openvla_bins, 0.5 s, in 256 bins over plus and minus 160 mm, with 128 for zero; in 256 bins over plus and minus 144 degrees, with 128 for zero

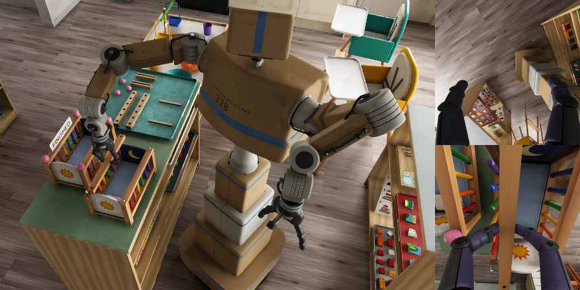R -453 66 1544, -4 65 76, 97 21 -13, 18, tips 0 -18 145, 0 16 145. L 187 248 1093, -3 65 76, -74 -53 42, 126, tips 0 75 146, 0 -74 147. Base. Camera 1439, 4 -65 -76

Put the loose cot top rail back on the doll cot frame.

102 128 137 128 128 128 6 128 128 128 128 128 128 128 128 128 128 128 128 255 128 128 128 128 128 128 128 128 128
